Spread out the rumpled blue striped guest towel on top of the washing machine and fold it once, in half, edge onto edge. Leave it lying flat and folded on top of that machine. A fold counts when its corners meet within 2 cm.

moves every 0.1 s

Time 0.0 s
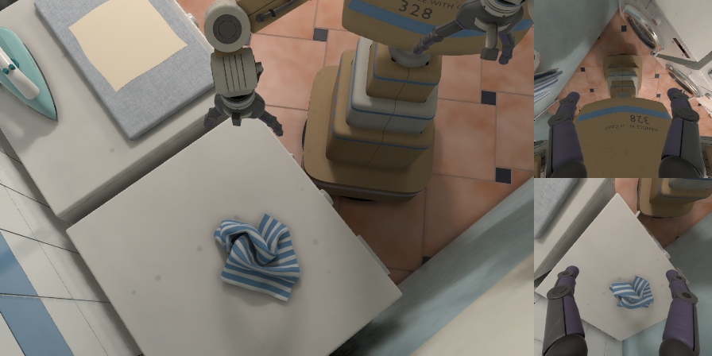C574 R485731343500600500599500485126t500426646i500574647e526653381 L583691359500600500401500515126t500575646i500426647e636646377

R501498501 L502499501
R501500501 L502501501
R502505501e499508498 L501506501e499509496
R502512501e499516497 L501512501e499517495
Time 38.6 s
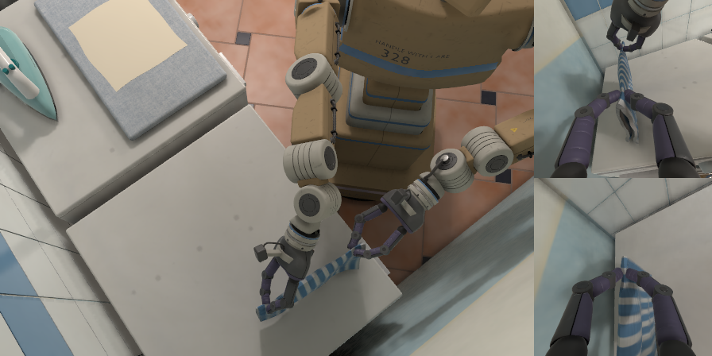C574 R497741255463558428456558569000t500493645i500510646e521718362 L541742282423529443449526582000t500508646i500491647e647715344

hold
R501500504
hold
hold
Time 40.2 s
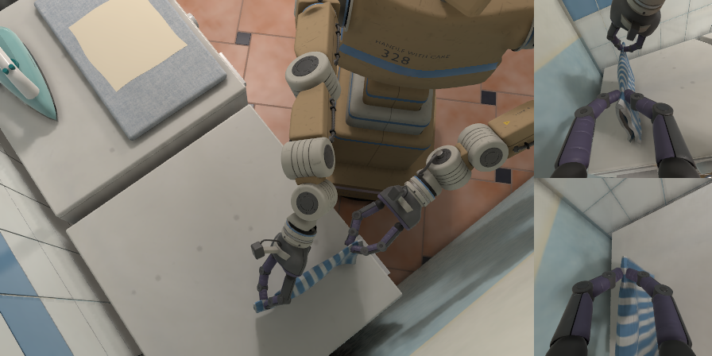C574 R495742258463561430455554571000t500493645i500510646e520718362 L538743285423528443449526582000t500508646i500491647e643709348

R481513537515497501500 L481515536497501501500
R478518542517497500500 L478518540497501502500
R477523545518496499500 L477523543500501503500
R477529543518496499500e487502502 L479529540503501504500
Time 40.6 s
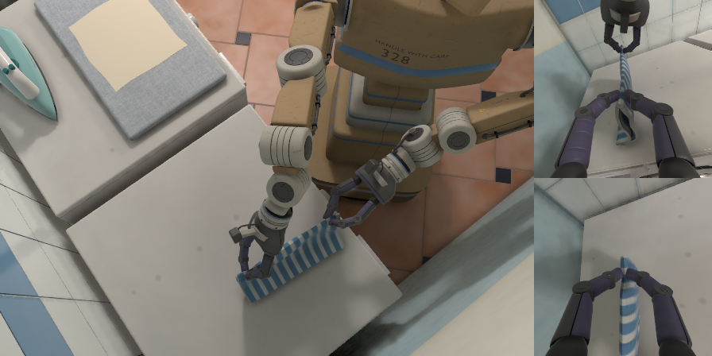C574 R485751273466576444451536579000t500493645i500510646e515714364 L529752301421524443449526582000t500508646i500491647e637711349

R479535541517497499500e503506497 L480534538506501505500
R482537538515498498500e517509493 L481537535509501505500e483535491
R484537537515499498500e517511492 L482538535510501506500e487546488
R484538535515499499500e507510495 L484536532510501506500e489549489
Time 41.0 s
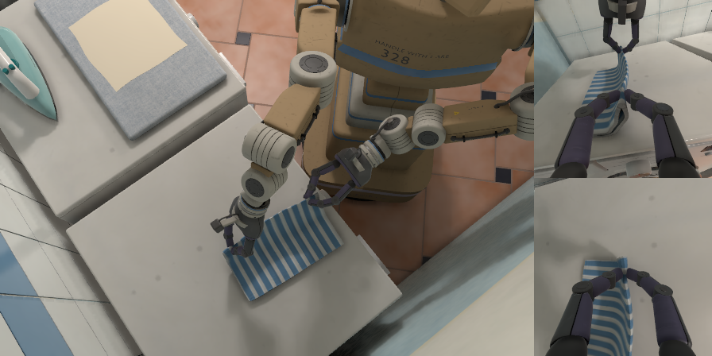C574 R476766287469586461449520584000t500493645i500510646e520717362 L520768315419525447448512585000t500508646i500491647e630724347

R484531532514499501500e499508497 L485529529509501505500e491545493
R486524528512499502500e496506498 L487523526509501504500e494541495
R490518524511500502500e495505498 L489518522508502504500e494535497
R492514519509500503500t500524486i500466478e495505498 L492513517507502504500t500474484i500537475e496527500
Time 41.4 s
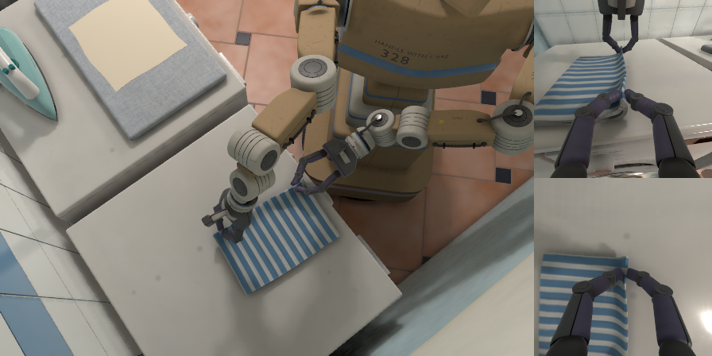C574 R470776297468591473447506585000t500493645i500510646e521719361 L514777324417526451449500586000t500508646i500491647e627740345

R496508512t500514492i500476487e495504499 L496506510t500484490i500526485e499517501
R500502505502500501500t500496499i500497497e495502500 Lt500502497i500503496
Rt500485501i500511500 L501498501t500514500i500488500
Rt500484501i500513501 Lt500515500i500485500
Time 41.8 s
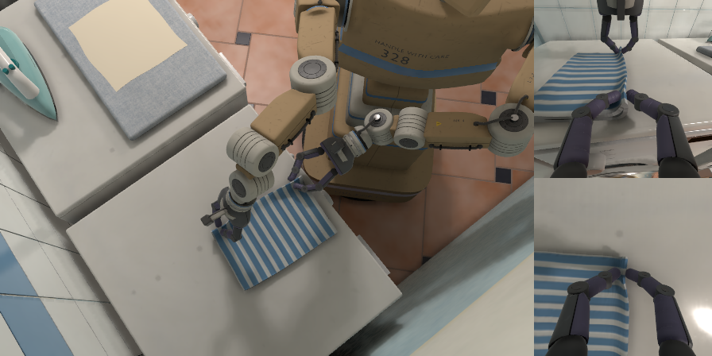C574 R469778299466591478447501585011t500485645i500513645e521720361 L513779327416526453450495587012t500515645i500487645e627744345

Rt500486501i500514501 Lt500514501i500484501
Rt500495500i500507501 Lt500505501i500493501
Ri500502500 Li500499500
R500499503t500502500 L502499502500501500500t500498500
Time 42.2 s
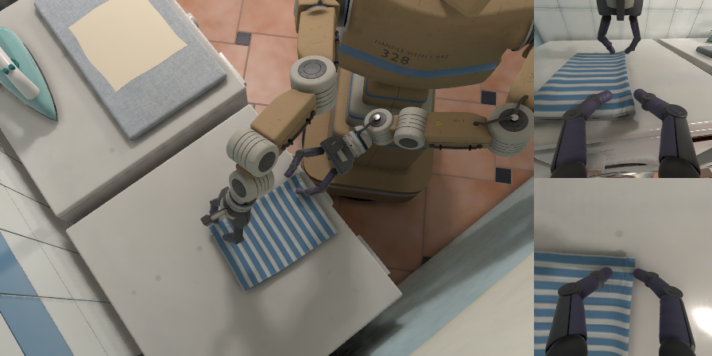C574 R469778299466591478447501585030t500476646i500523646e521720361 L513779327416526453450495587031t500524646i500477647e627744345

R497499505501500499500 L502498504501503500500
R494498507502501498500 L502497507501506500500i500501500
R492498507502501497500 L501497509501508500500
R492498508502500497500e476497506 L501498510501508500500
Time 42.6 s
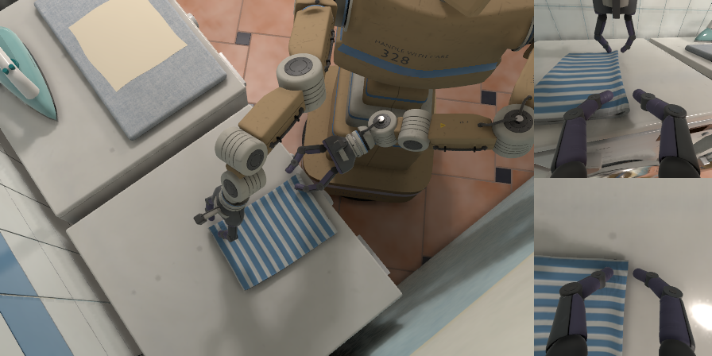C574 R466778301469593481448500585028t500478646i500523646e515719362 L513779329412527461458494591028t500523646i500478646e629743344

R492499510502500498500e485496505 L500499511501507500500
R492500512e494496503 L498500514501505500500
R491503514501500499500e502497501 L497503516
R492503514500500500500 L496504515
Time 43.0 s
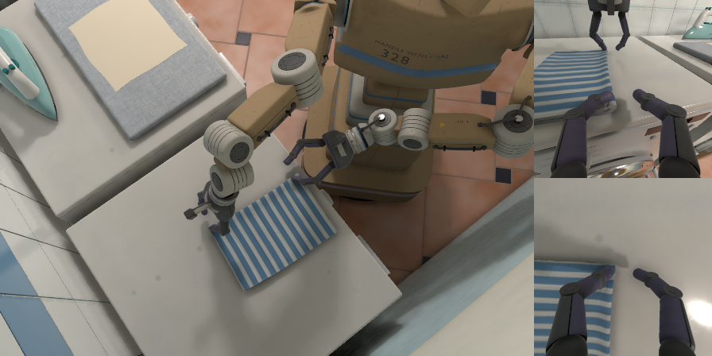C574 R461779305470594482448500585028t500478646i500523646e513717363 L511780335410527466463493593028t500523646i500478646e629743344

R496502510 L498502510
hold
hold
L501498500
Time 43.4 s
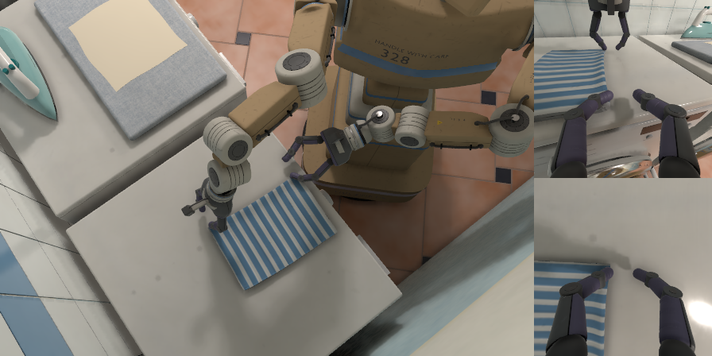C574 R460780306470594482448500585028t500478646i500523646e515717363 L511781336410527466463493593028t500523646i500478646e627744344

hold
hold
R502498501
hold
R502499501
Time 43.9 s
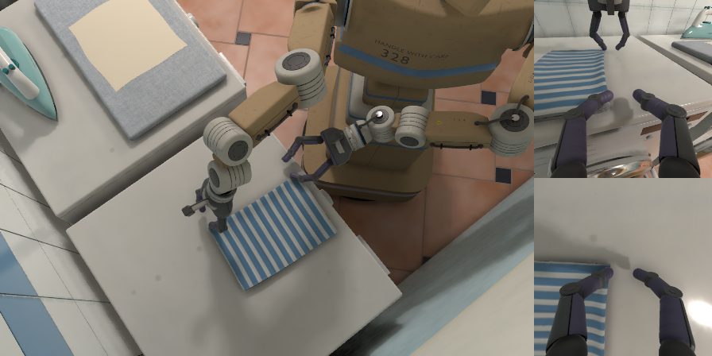C574 R460780306470594482448499585028t500478646i500523646e515717363 L511781336410527466463493593028t500523646i500478646e627744344

R502499501
hold
R502495502t500492500i500507500 L501496501t500507500i500492500
R501485502t500486500i500513500 L501485501t500513500i500486500
